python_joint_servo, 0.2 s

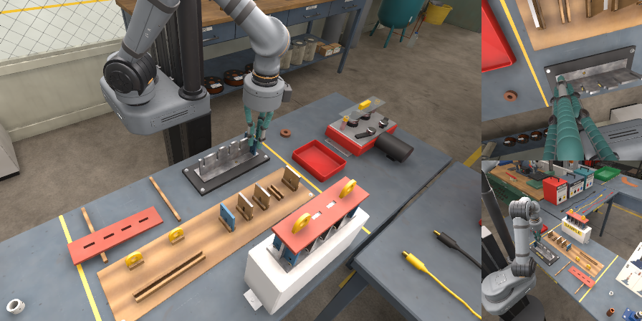R joints -72 -59 24 104 -16 61 -5, -125 412 70, 0 -1 -100, 87 50 0, 16. Torso joints 720. Base. Camera 304 847 595, -46 -53 -71, -79 61 6
arm.servo_j([-1.264, -1.028, 0.417, 1.820, -0.282, 1.069, -0.091])
arm.gripper.move(0.016)
torso.move(0.720)
base.move(0.000, 0.000, 0.000)

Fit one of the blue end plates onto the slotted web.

arm.servo_j([-1.265, -1.027, 0.415, 1.818, -0.284, 1.073, -0.092])
arm.gripper.move(0.023)
